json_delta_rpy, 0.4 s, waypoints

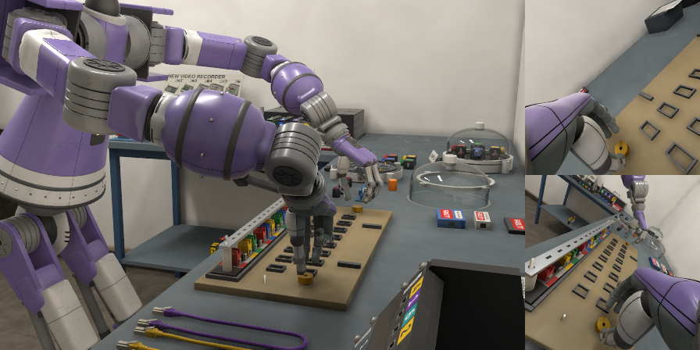R 567 -216 54, 0 5 -100, 4 100 5, 31, tips 15 24 124, 24 70 126, 6 70 125, -10 40 66. L 569 231 53, 5 -1 -100, -97 25 -5, 32, tips 15 -23 124, 24 -70 125, 7 -70 125, -10 -40 66. Base. Camera 797 -1075 384, -32 92 -21, 94 33 0

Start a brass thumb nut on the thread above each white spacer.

{"right": {"position": {"x": 0.8, "y": -1.8, "z": -19.4}, "rotation": {"roll": 0.1, "pitch": -0.5, "yaw": 0.0}, "grip": 0.32, "thumb": {"thumb_x": 0.0, "thumb_y": 1.5, "thumb_z": 0.0}, "index": {"index_x": 0.0, "index_y": -1.5, "index_z": 0.0}, "middle": {"middle_x": 0.0, "middle_y": -1.5, "middle_z": 0.0}, "ring": {"ring_x": 0.0, "ring_y": 0.0, "ring_z": 0.1}}, "left": {"position": {"x": 0.5, "y": 0.4, "z": -19.8}, "rotation": {"roll": 0.2, "pitch": -0.4, "yaw": -0.4}, "grip": 0.34, "thumb": {"thumb_x": -0.1, "thumb_y": -1.1, "thumb_z": 0.0}, "index": {"index_x": 0.0, "index_y": 1.4, "index_z": 0.0}, "middle": {"middle_x": 0.0, "middle_y": 1.0, "middle_z": 0.0}, "ring": {"ring_x": 0.0, "ring_y": 0.1, "ring_z": 0.0}}, "base": {"forward": 0.1, "left": 0.0, "turn_left": 0.0}}
